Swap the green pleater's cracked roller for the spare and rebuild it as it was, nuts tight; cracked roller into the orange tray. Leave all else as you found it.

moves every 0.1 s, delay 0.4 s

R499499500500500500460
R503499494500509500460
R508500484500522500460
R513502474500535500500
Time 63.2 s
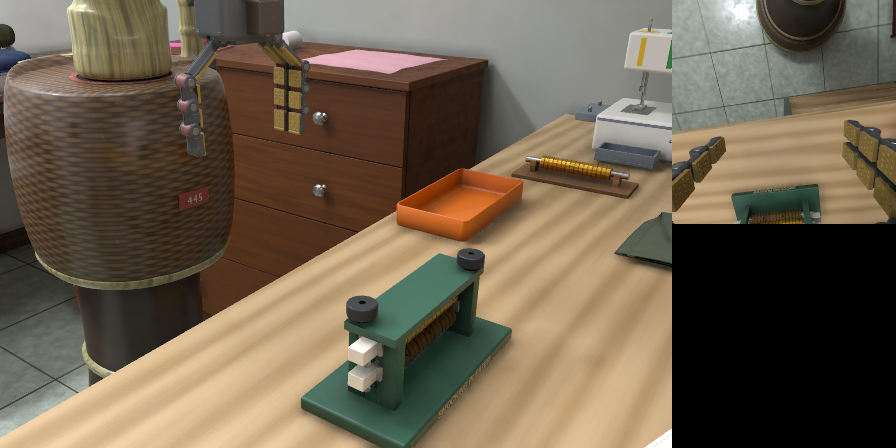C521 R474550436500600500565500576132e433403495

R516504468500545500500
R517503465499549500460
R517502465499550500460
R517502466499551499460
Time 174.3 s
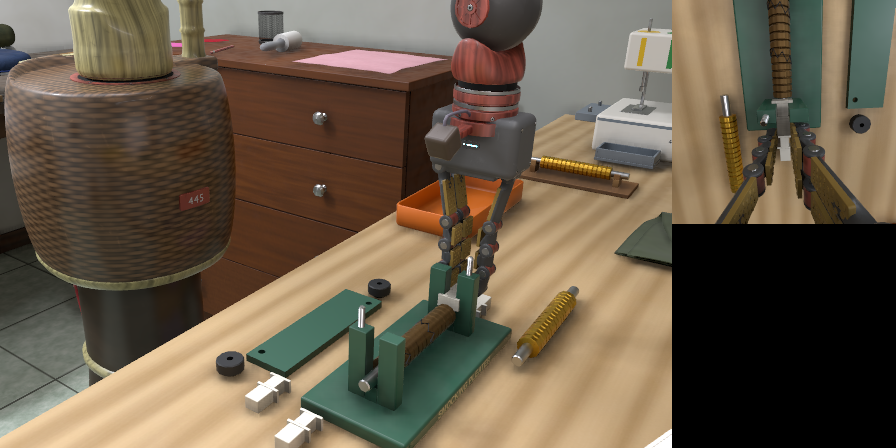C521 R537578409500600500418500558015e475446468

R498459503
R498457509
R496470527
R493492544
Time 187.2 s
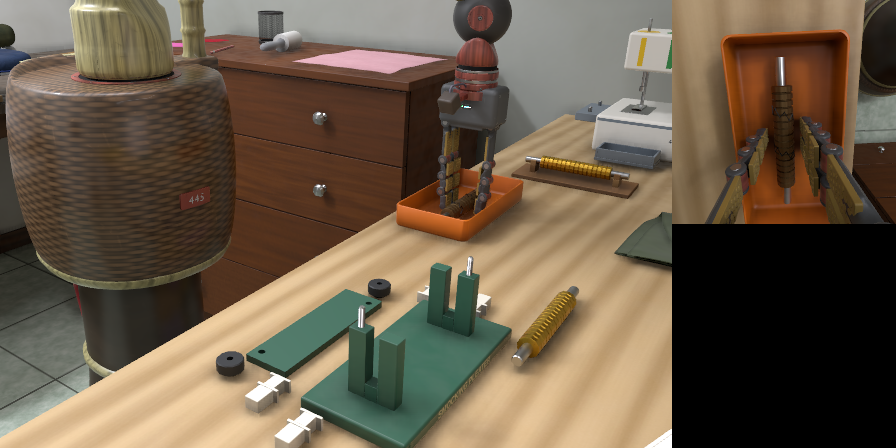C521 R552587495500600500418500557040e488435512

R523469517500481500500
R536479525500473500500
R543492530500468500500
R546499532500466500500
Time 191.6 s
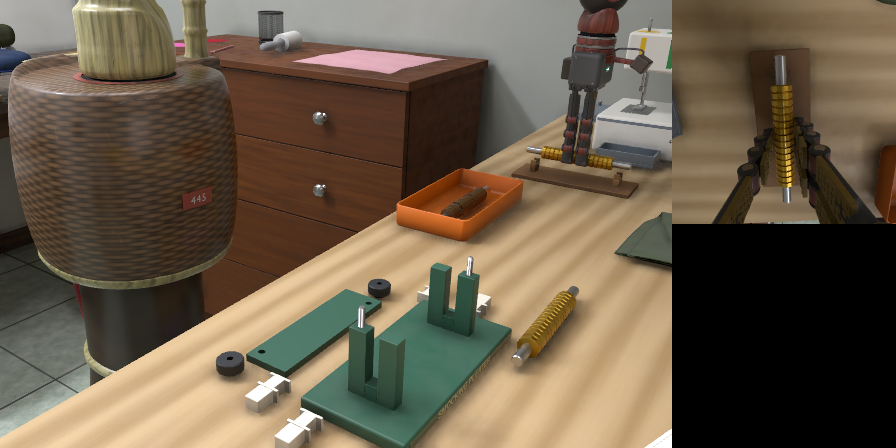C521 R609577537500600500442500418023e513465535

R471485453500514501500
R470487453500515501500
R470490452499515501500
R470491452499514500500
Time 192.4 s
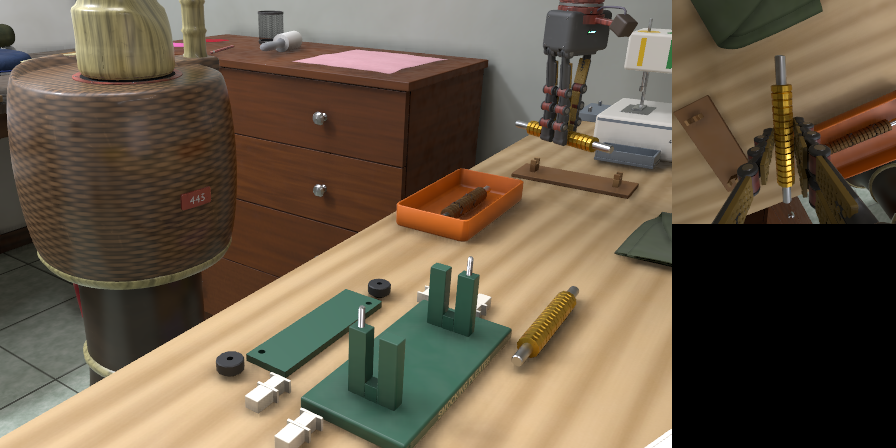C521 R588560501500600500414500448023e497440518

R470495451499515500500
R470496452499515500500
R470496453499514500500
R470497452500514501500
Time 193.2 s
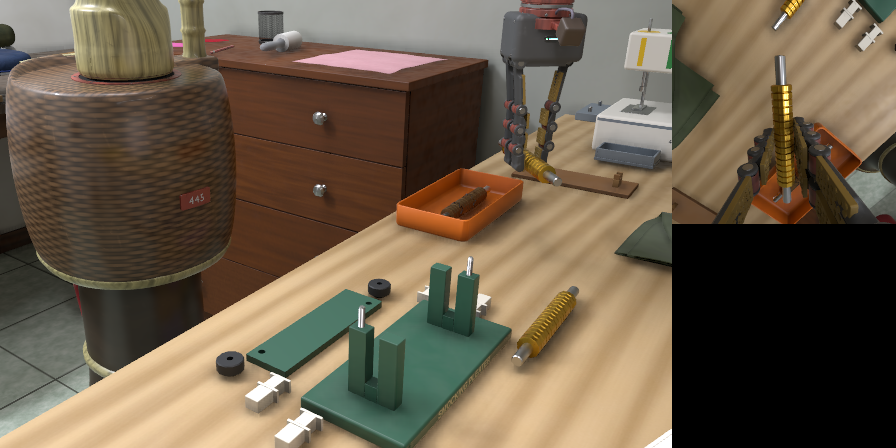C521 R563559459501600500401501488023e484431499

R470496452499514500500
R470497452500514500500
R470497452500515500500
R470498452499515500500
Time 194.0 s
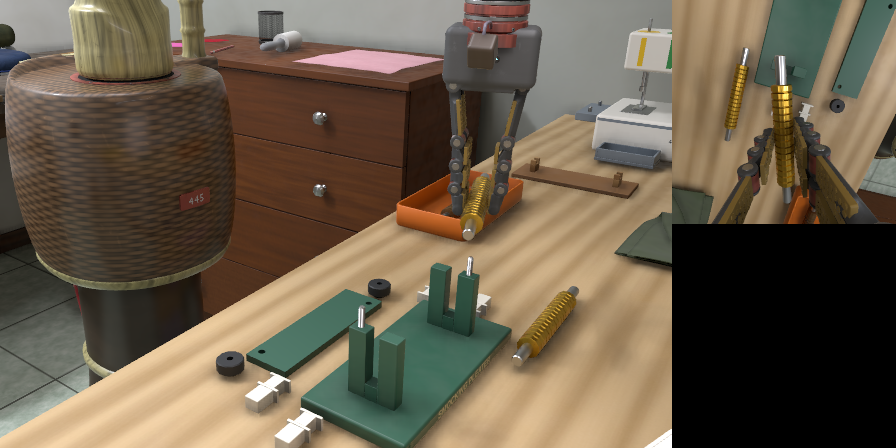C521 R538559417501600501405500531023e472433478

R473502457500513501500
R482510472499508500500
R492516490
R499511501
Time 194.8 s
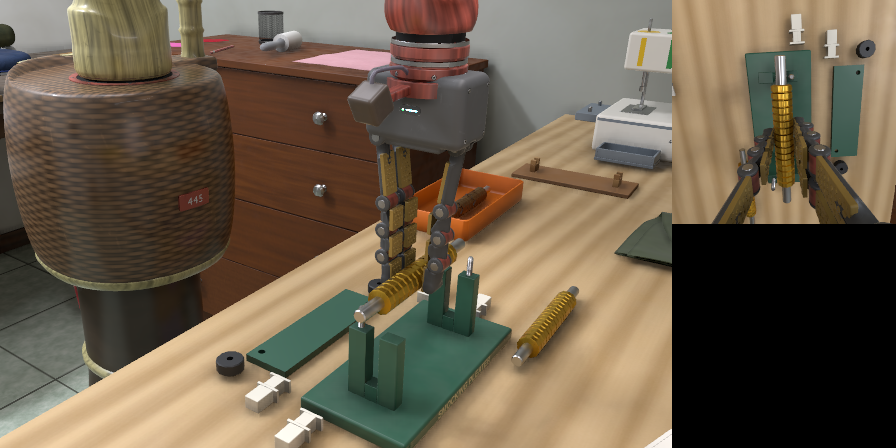C521 R519565386500600501419500559023e463443459

hold
R500497502
R501497502
hold
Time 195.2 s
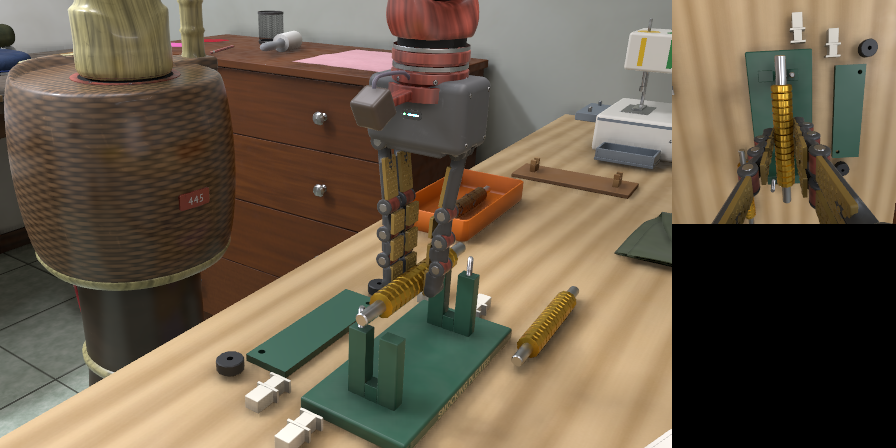C521 R519566386500600500419500558023e464443459

hold
hold
R500505502
R500514502
R500521502
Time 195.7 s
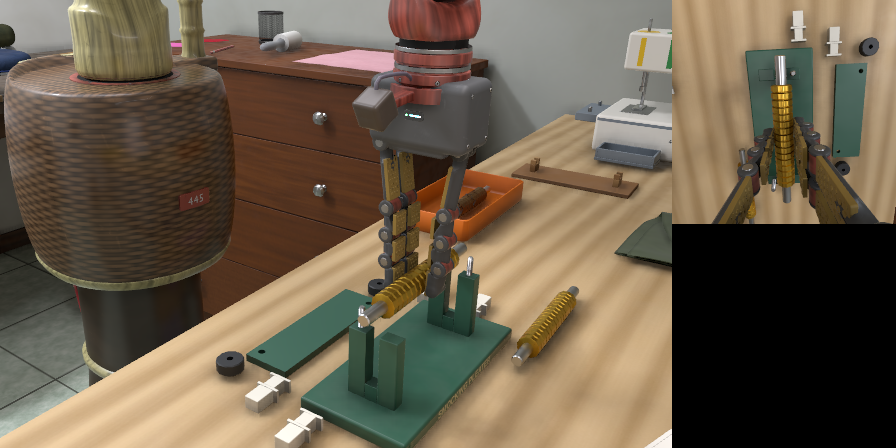C521 R520566386500600500419500558023e464444459

R500520500
R498522502
R498519501
R499513502
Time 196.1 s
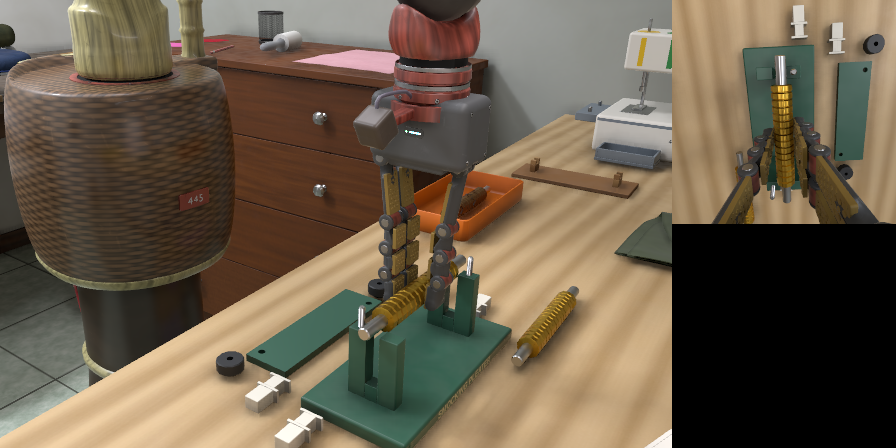C521 R520570386500600500419500558023e465446459

R499509502500500500517
hold
hold
hold
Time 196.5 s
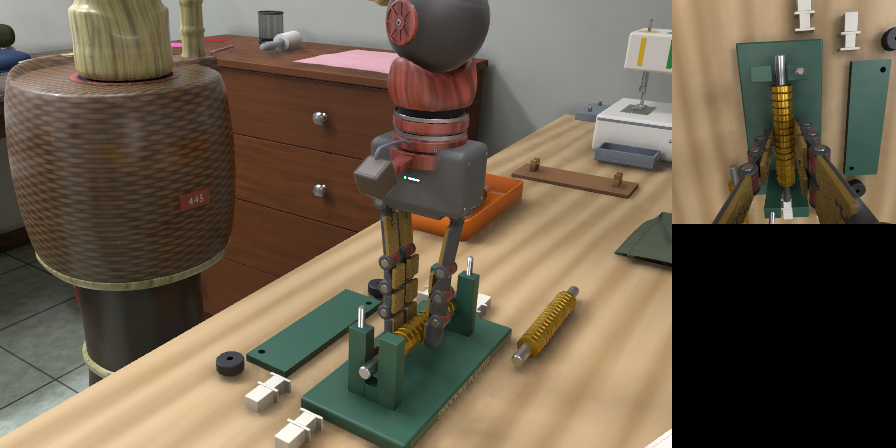C521 R520580386500600500419500558023e466451456

R499498501
hold
hold
hold
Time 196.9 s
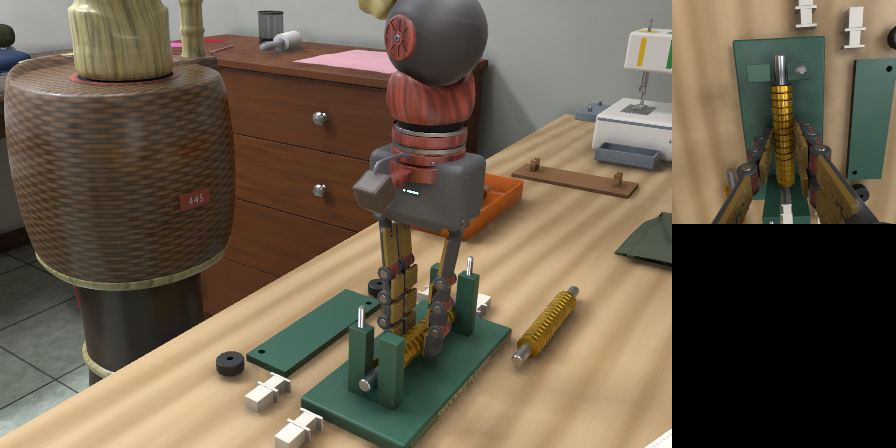C521 R520582386500600500419500558026e467453456

hold
hold
hold
R499485501500500500490
R500471502
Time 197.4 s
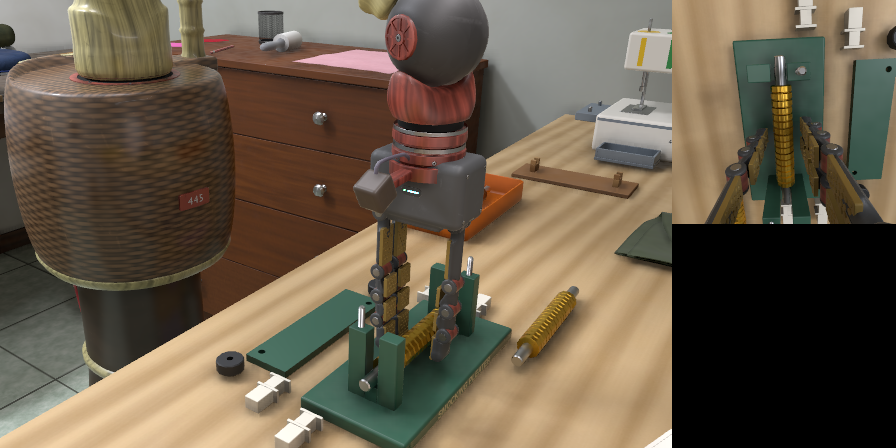C521 R520582386500600500419500558040e467453456

R501455506
R503452515
R508457527
R512471540
R515491548
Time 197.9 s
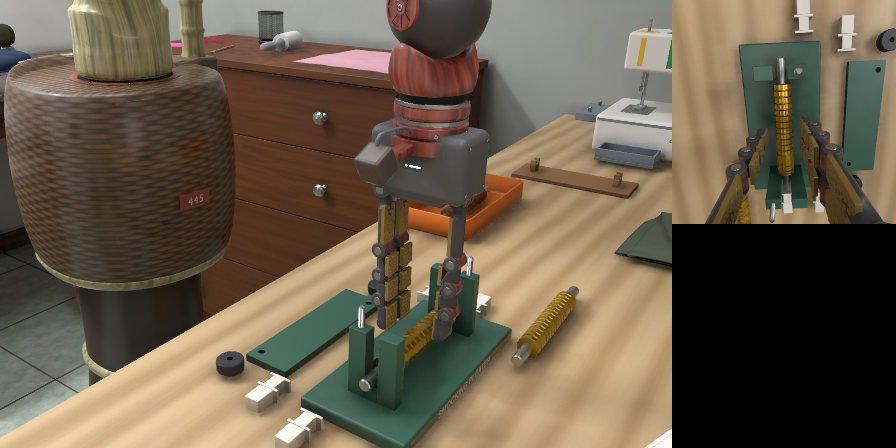C521 R520575387500600500419500558037e466450457

R516506550
R514520549501501500500
R513527544
R511533540
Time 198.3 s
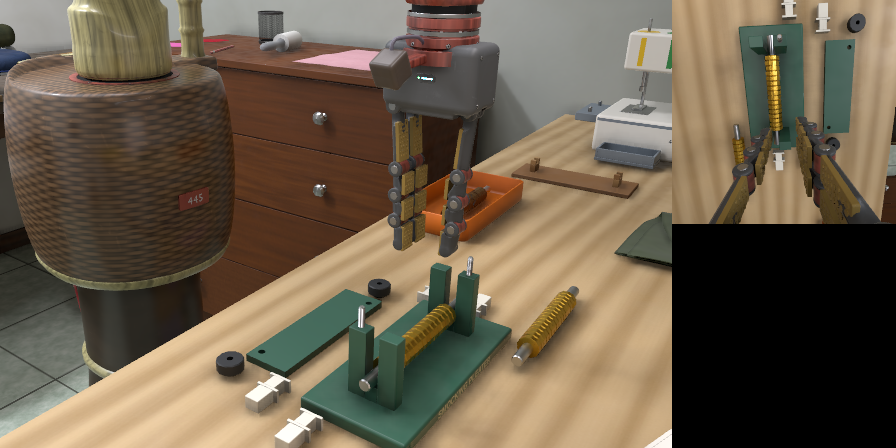C521 R524559399500600499419501558030e464436466

R510535535
R506531527
R504522517
R501510508
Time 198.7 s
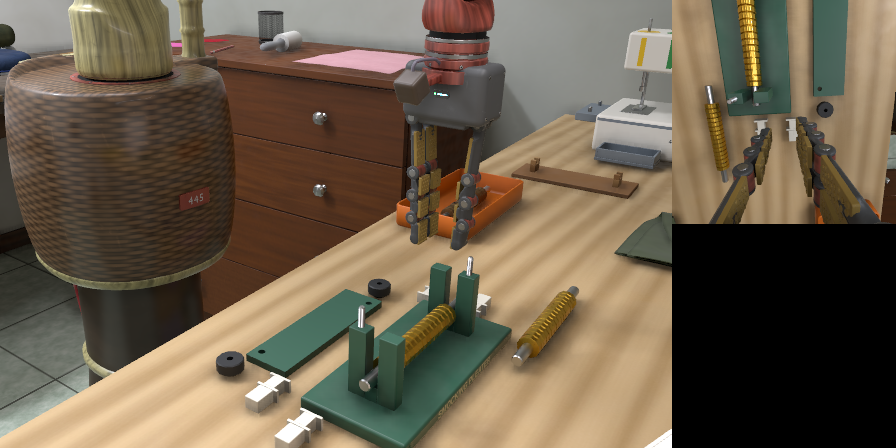C521 R531569419500600500419500559030e469434475

R499502502
hold
R498498500500500500500
hold
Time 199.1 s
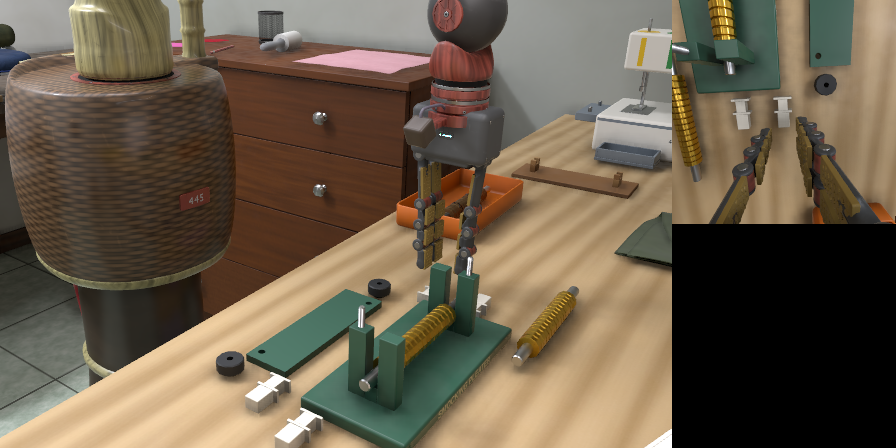C521 R534582430500600500419500559030e475439478

R499499500
R499506499
R499512499
R498514499500499500500
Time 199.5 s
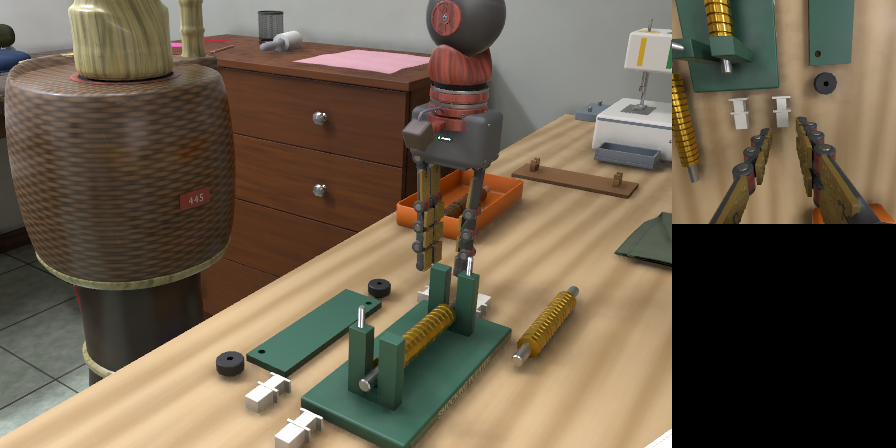C521 R534582430500600500419500559030e475439478

R499511499
R499505500
hold
R498498501
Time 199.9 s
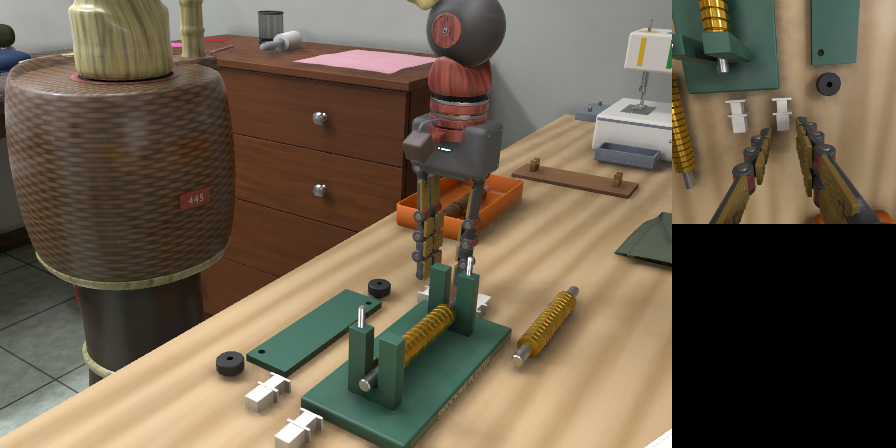C521 R534586429500600500419500559030e476442477

R498499501500500500478
hold
hold
hold
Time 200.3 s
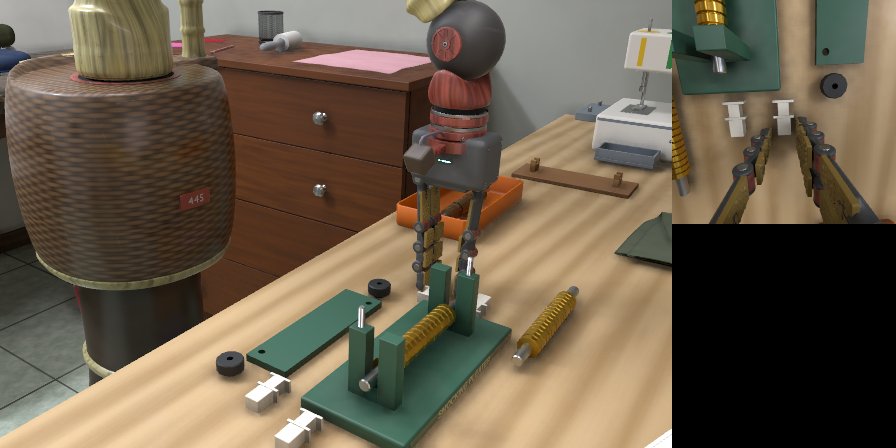C521 R534588429500600500419500558030e477444476

hold
hold
hold
hold
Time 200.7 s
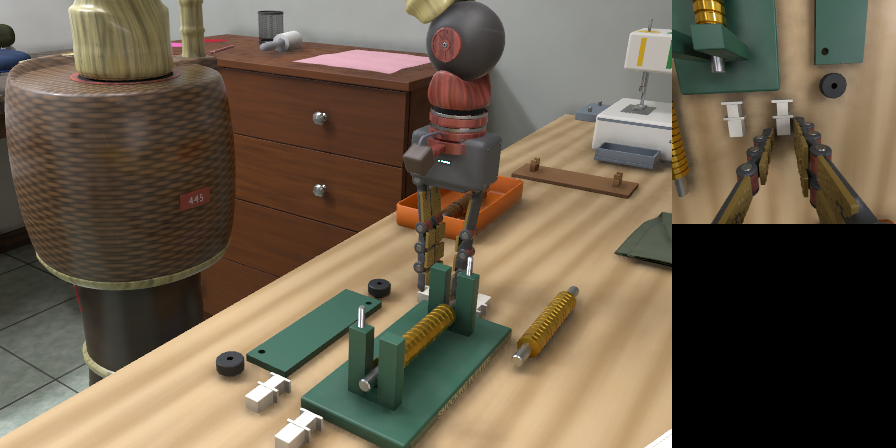C521 R534588429500600500419500558021e477444476

hold
hold
hold
hold
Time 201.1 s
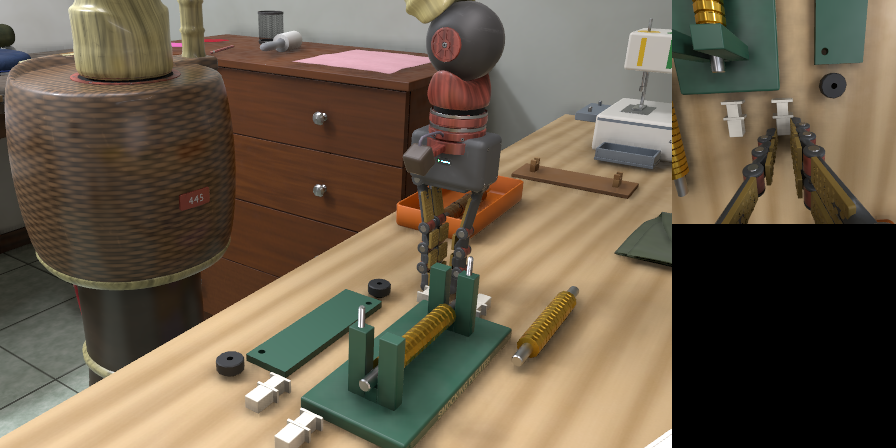C521 R534588429500600500419500558015e477444476

hold
hold
R498498499
hold
R498498499
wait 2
R499487500
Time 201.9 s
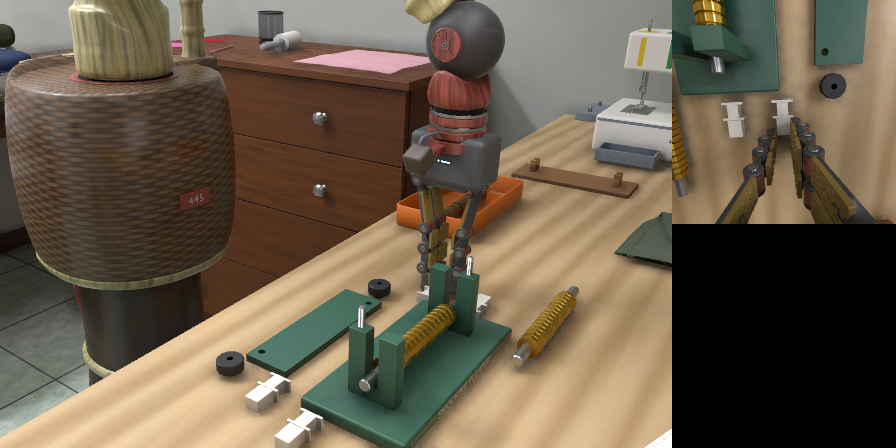C521 R534588429500600500419500558015e477444476

R499475500
R499462499
R498456498
R500452492500501500500
R501454486
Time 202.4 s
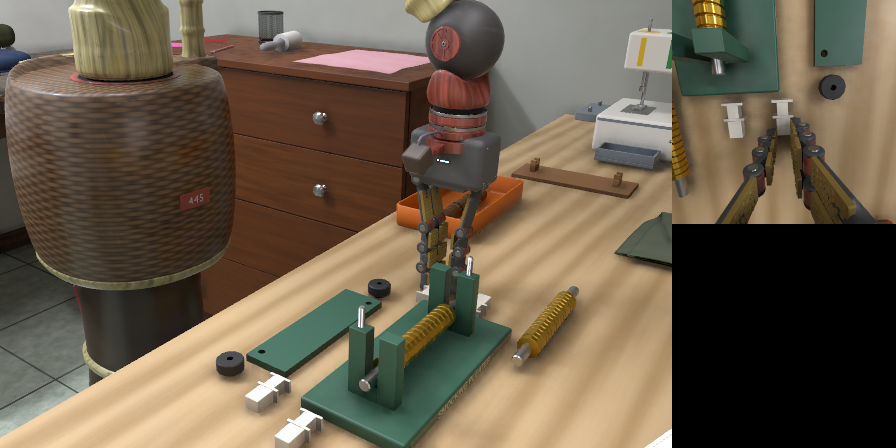C521 R534587429500600500419500558015e476443476

R503464475
R504476465
R504493460
R504505462
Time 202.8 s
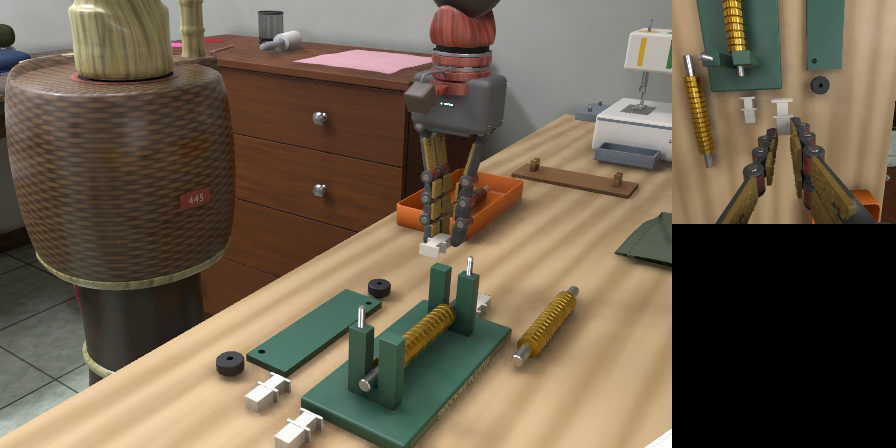C521 R534570428500600499419501558015e471433480

R502514477
R499517493
R498510501
R499502502
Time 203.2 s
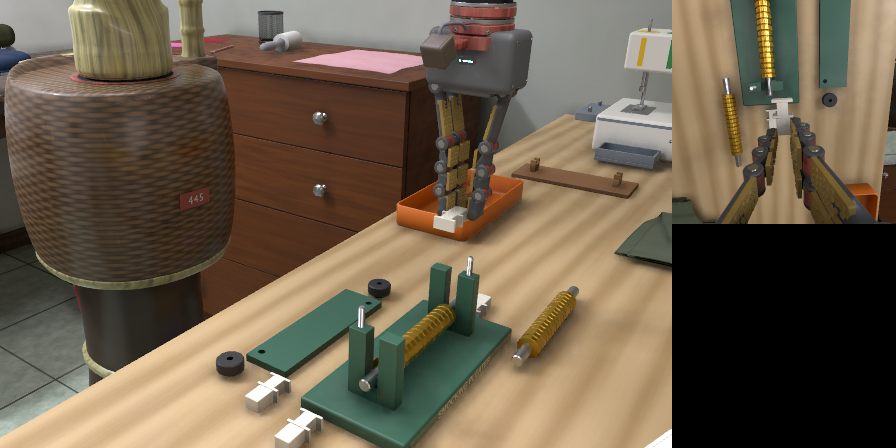C521 R536559414500600500419500559015e470434475

hold
hold
hold
hold
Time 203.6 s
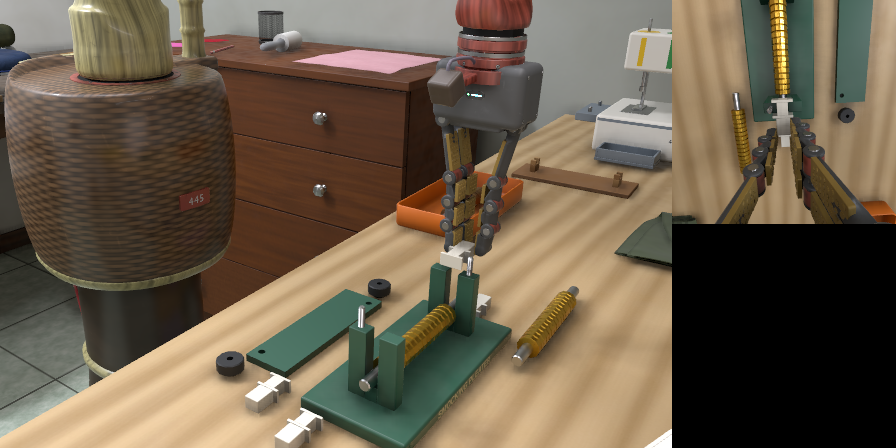C521 R536566408500600500419500559015e472440471

hold
R499500501
R499502501
R499503502
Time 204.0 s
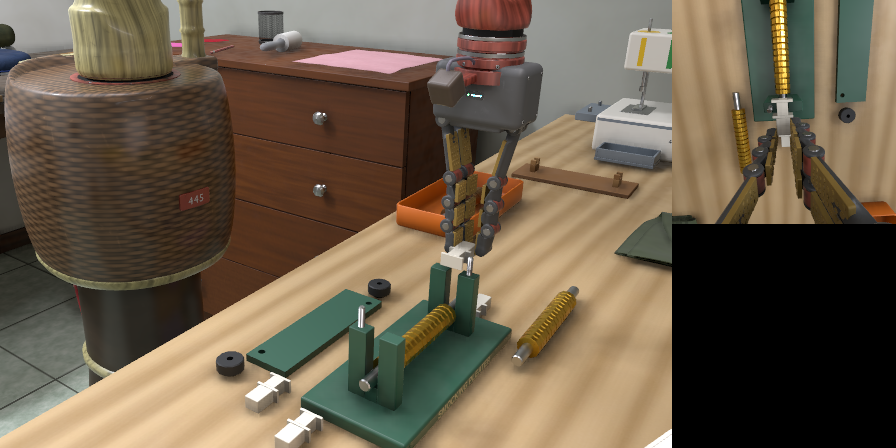C521 R537566408500600500419500559015e472440471

R499502501
R499503501
R499503500
R499504500
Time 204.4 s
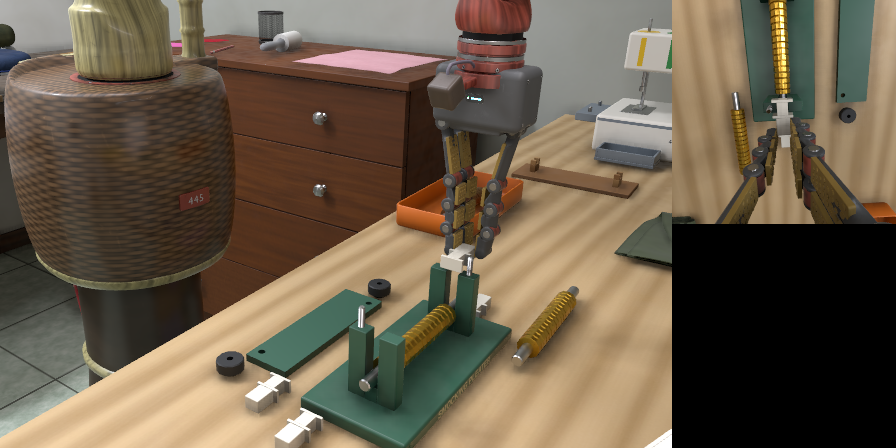C521 R537567408500600500419500559015e472440470

R499503500
R499504501
R499504501
R499504501
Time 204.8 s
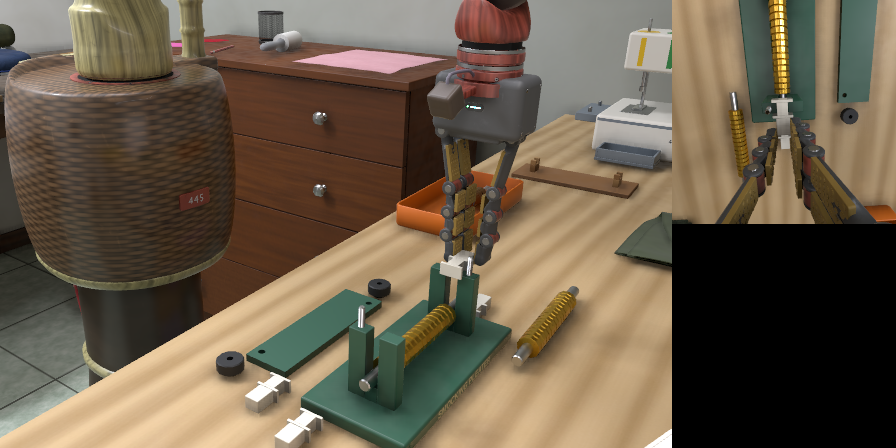C521 R537569409500600500419500559015e473441470

R499503500
R499504500
R499504500
R499504501
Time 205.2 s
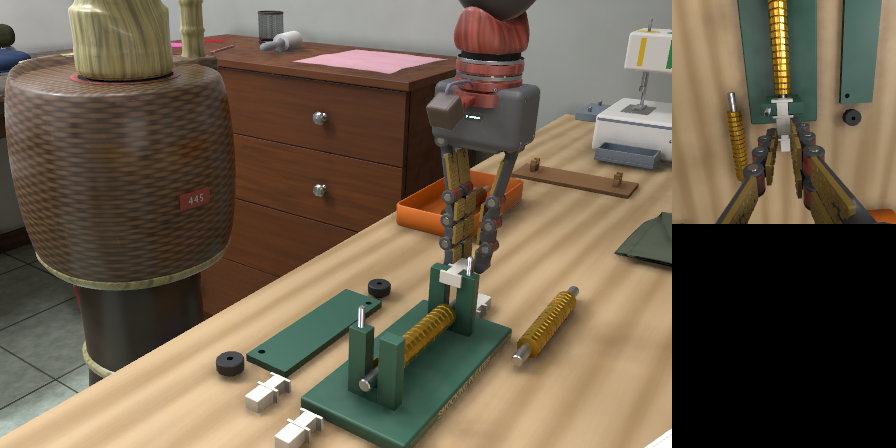C521 R537571409500600500419500559015e473443470

R499504501
R499504501
R499504500
R499503500
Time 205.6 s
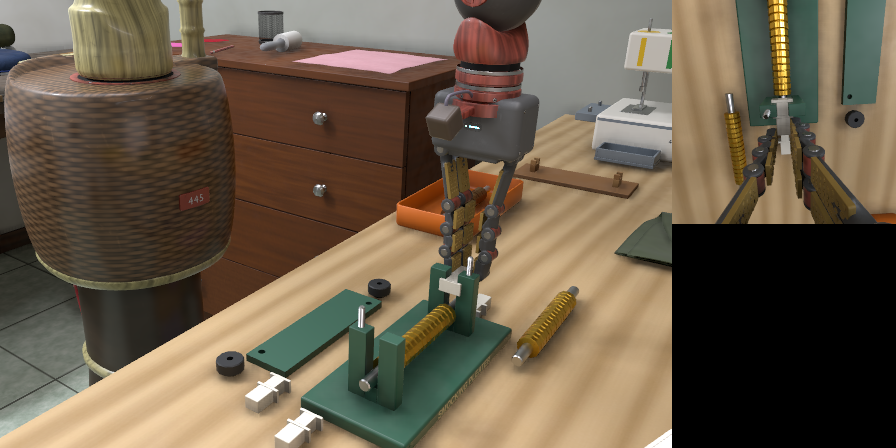C521 R537574409500600500419500559015e474444469

R499503500
R499503501
R499503501500500500515
hold
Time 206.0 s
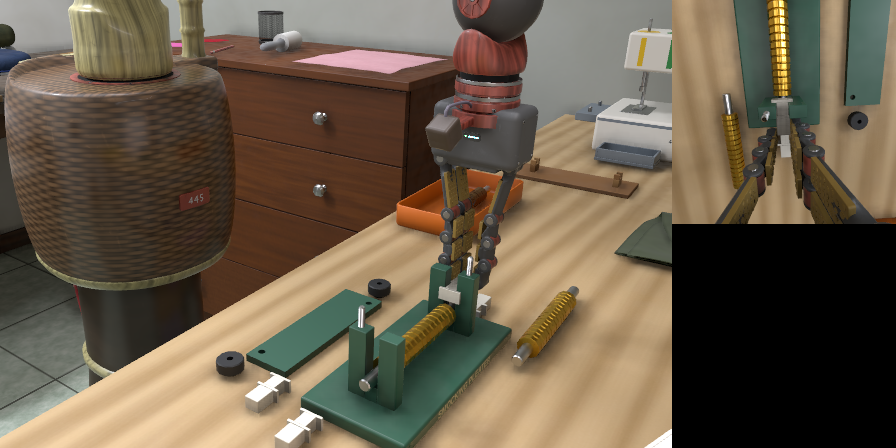C521 R537576409500600500419500559015e475445469

Re504502496
hold
hold
hold
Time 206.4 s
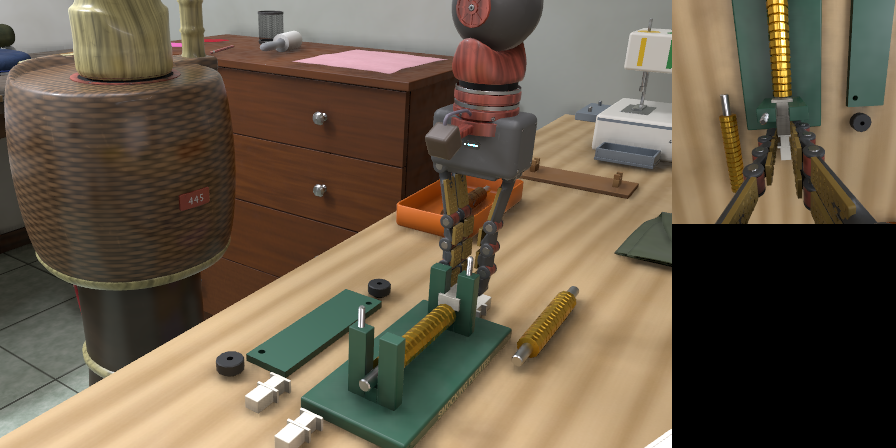C521 R537578409500600500419500559015e475447468

hold
hold
hold
hold
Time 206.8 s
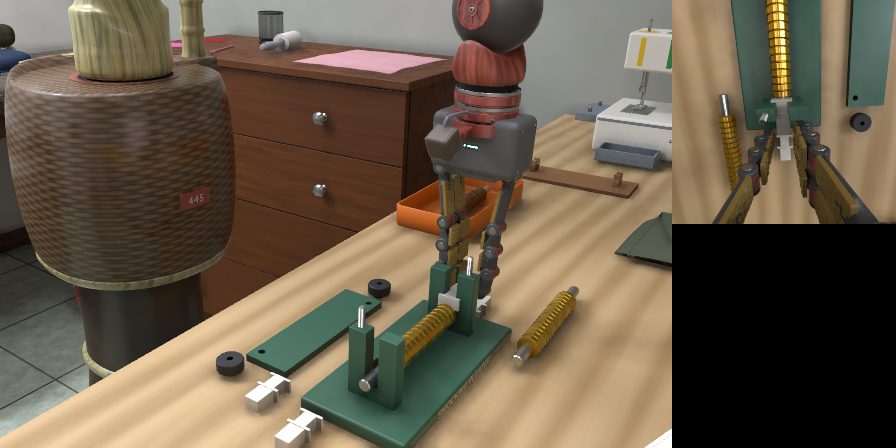C521 R537578409500600500419500559027e475446468

R499485500
R499470500500501500500
R498456499500507499500
R493453498500516500500
R483458490500532500500
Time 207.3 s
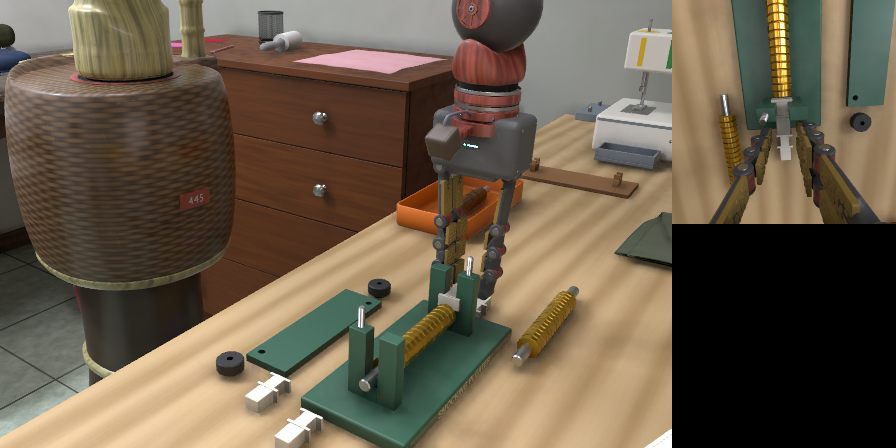C521 R537578409500600500419500559030e475446468

R473471481500546500500
R465486475501553500500
R461495472501554500500
R460502473500554501500
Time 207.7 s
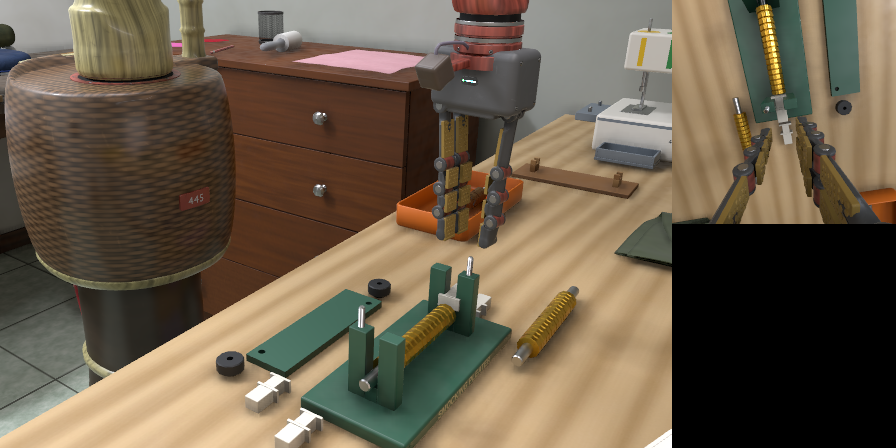C521 R535560408500600499430501572030e471437471

R460505474500554501500
R461509474500554501500
R462512474500554500500
R463516475500553500500
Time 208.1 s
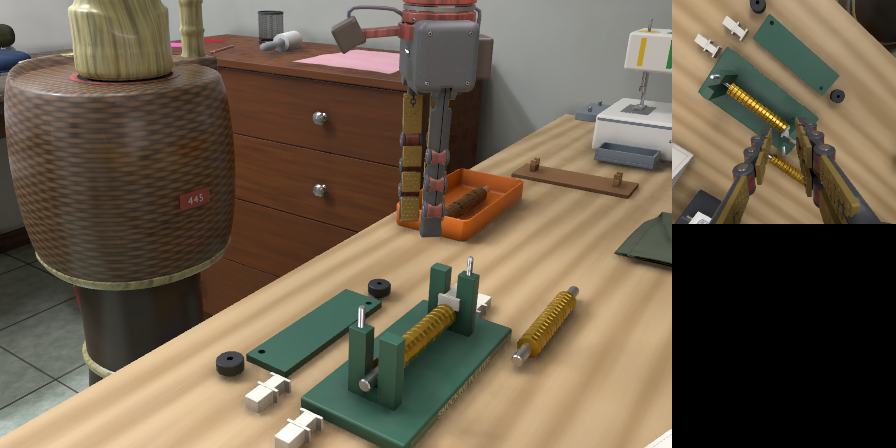C521 R520555397501600500500500600030e463433468

R465518476499553501500
R466522478499554501500
R468525480499554501500
R470528481500554501500
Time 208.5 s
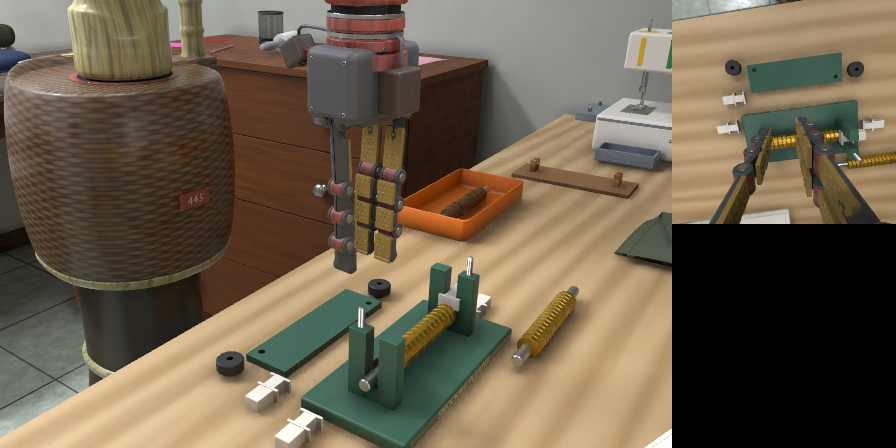C521 R504560386501600501572499569030e456435461

R472529482500552500500
R477526486499543500500
R484519490499532501500
R492510496499517501500
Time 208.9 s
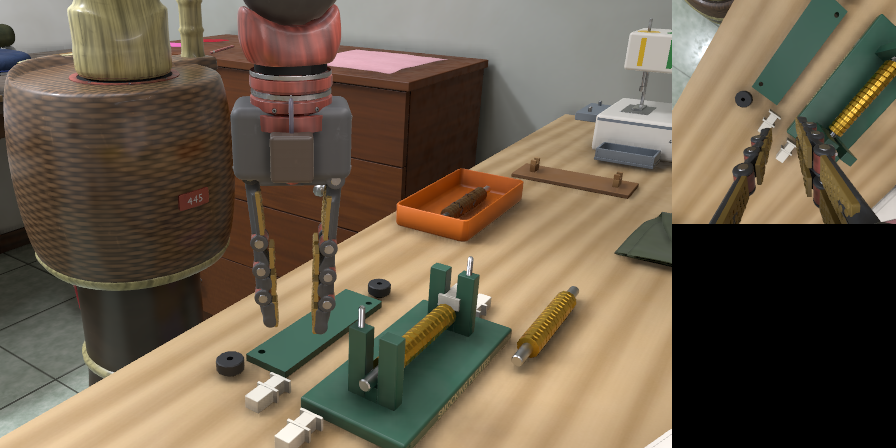C521 R490571375500600500600500497030e450441453

R498502500499506500500
hold
hold
hold
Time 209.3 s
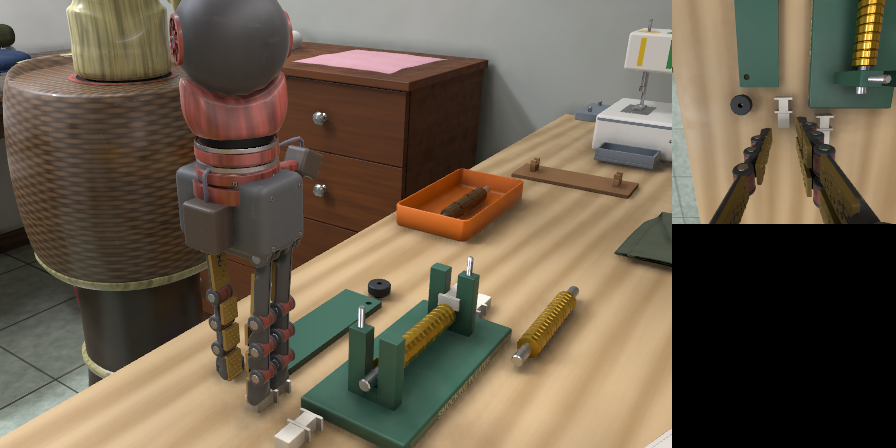C521 R481582369500600501582501443030e446449447

hold
hold
R501498502
hold
hold
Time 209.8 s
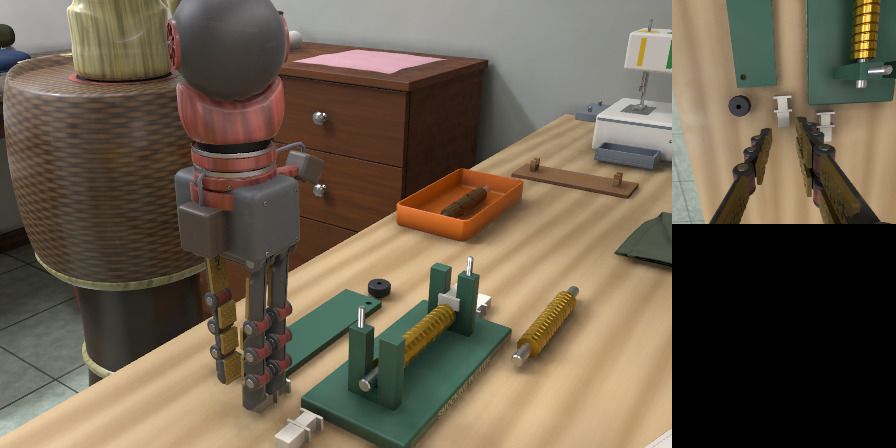C521 R481582369500600500581500441030e446449446

R500498502
hold
R500502502500499500500
R500509502
R500514502500499500500
R500512501
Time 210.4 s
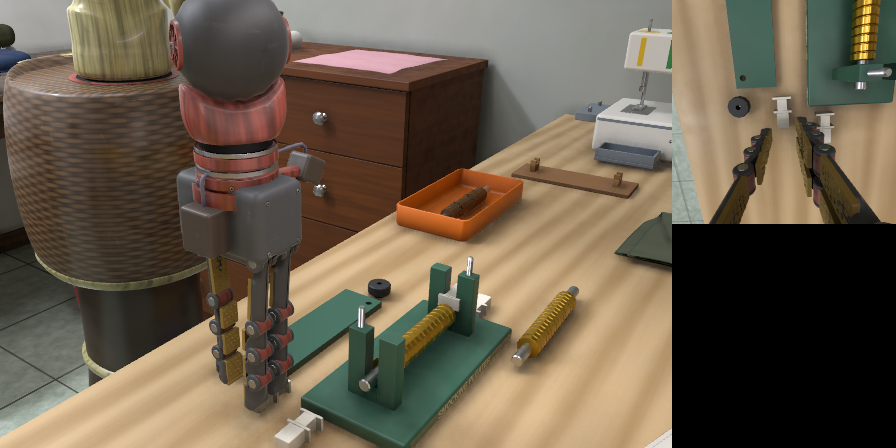C521 R482582369500600500581500442030e446449446

R500507501
R499502502
hold
hold
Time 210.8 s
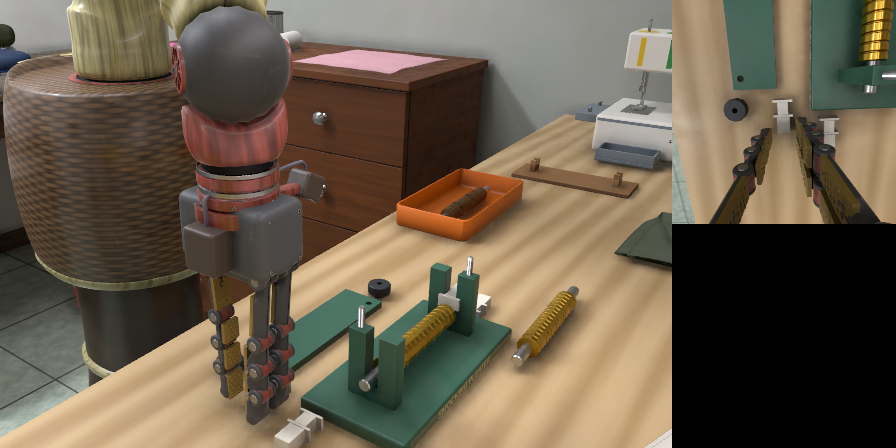C521 R482587370500600501582500443030e447452445

R500498501499500500479
hold
hold
hold
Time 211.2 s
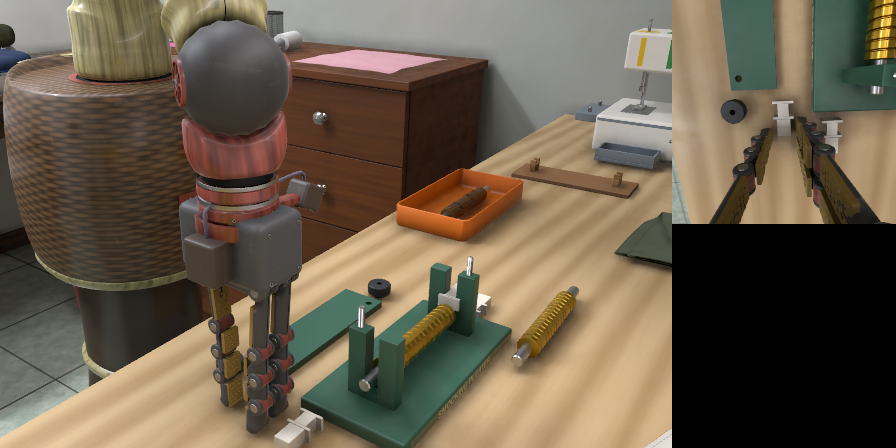C521 R481588370500600500582500443030e447453445

hold
hold
hold
hold
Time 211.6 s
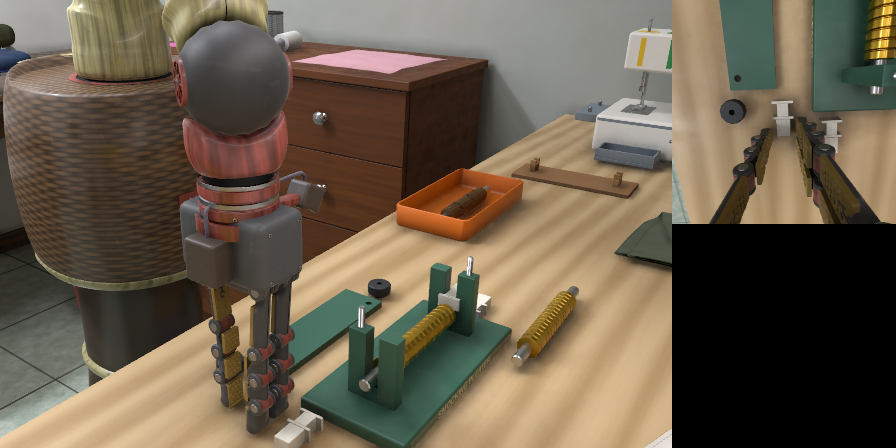C521 R482589370500600500582500443028e447453445

hold
hold
hold
hold
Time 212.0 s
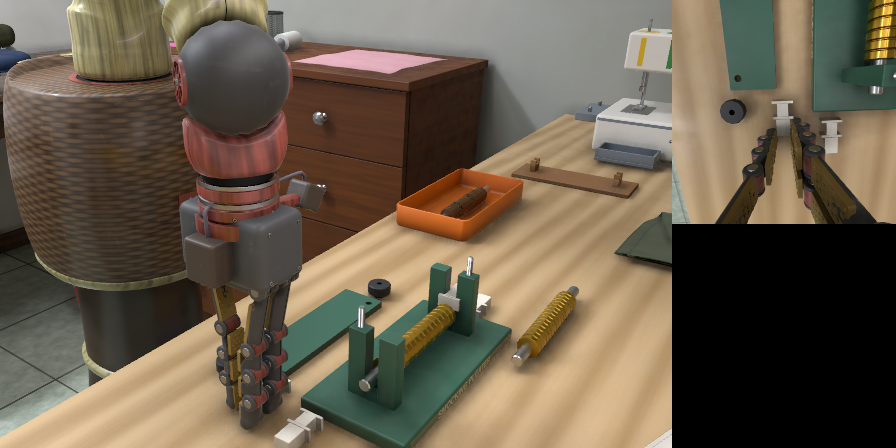C521 R481589370500600500582500443015e447453445

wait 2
R500486501
R500472501
R500457501
R501451502
R507449500
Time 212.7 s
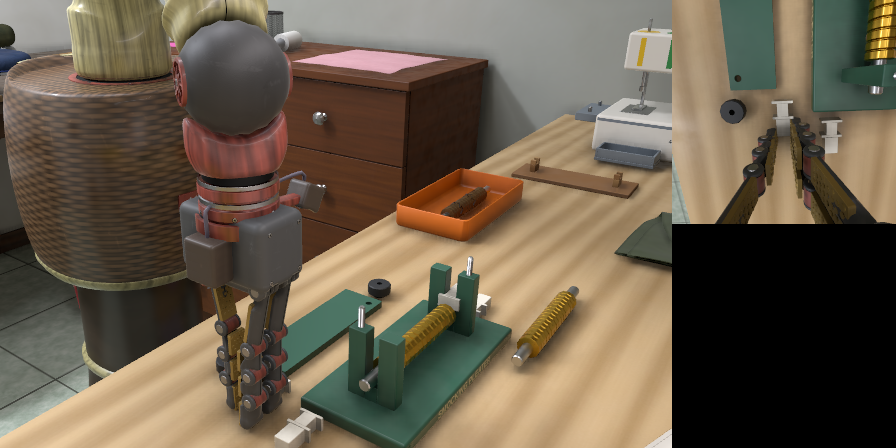C521 R481589370500600500582500443015e447453445

R516454498
R531468494
R543483491501501501500
R547497490
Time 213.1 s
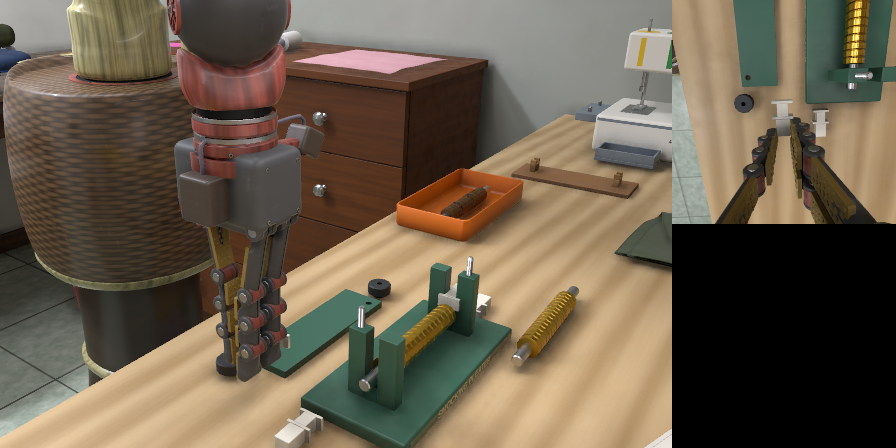C521 R482573370500600499582499443015e445443449

R542505491
R524513496
R507517501
R498512502
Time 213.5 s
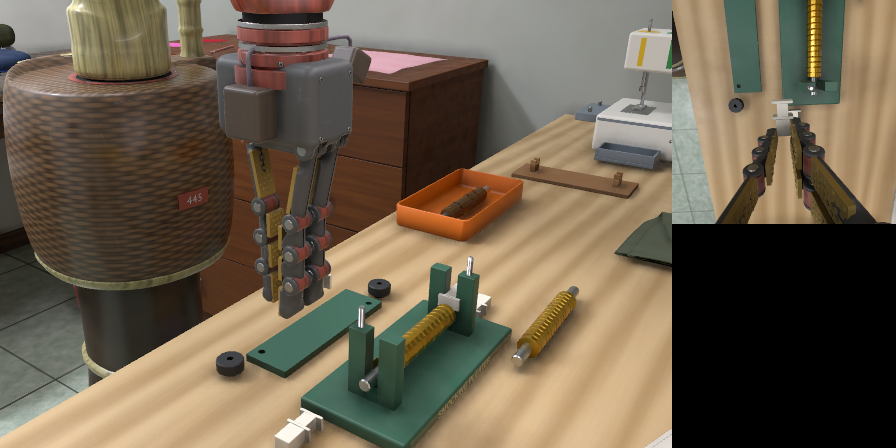C521 R494559367500600500582500442015e450443451

hold
hold
hold
hold
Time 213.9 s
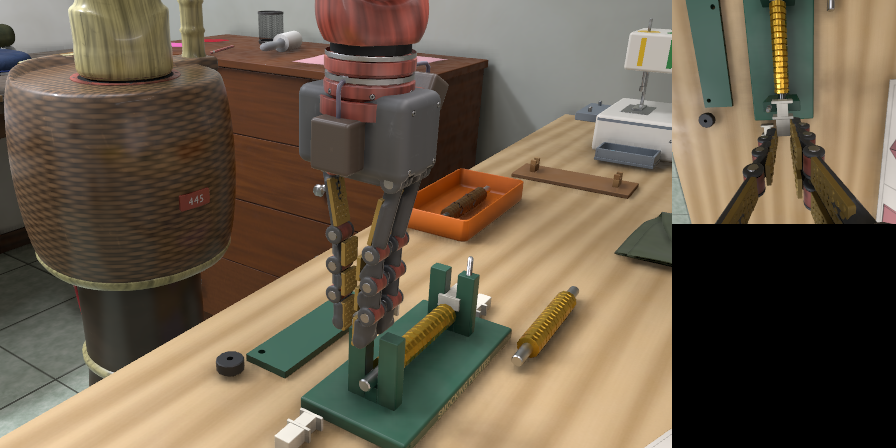C521 R505565364499600501581501442015e457452448

R500500502
R499500501
R499501501
R499501501
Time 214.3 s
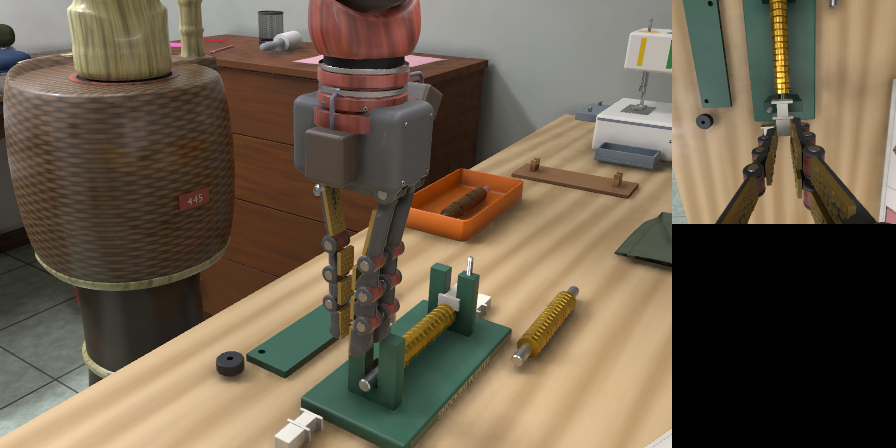C521 R505566364500600500581500442015e457453447

R500503502
R500503502
R500504502
R500504502
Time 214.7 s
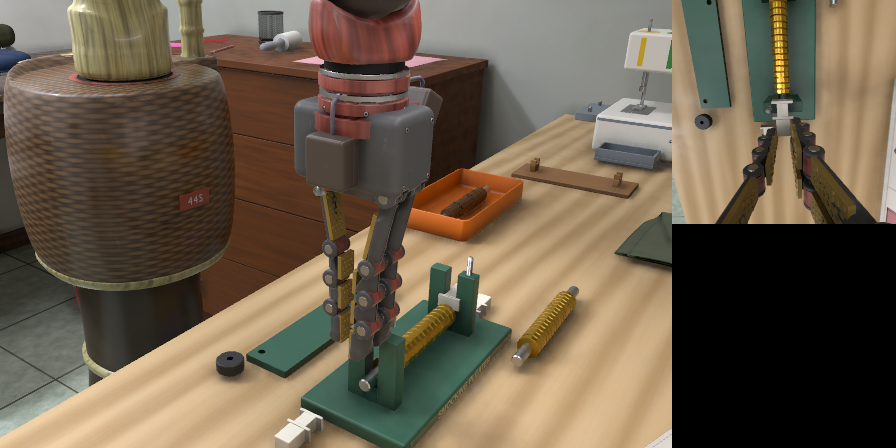C521 R505567364500600500581500442015e457453447

R500505502
R500504501
R500504501
R500504502
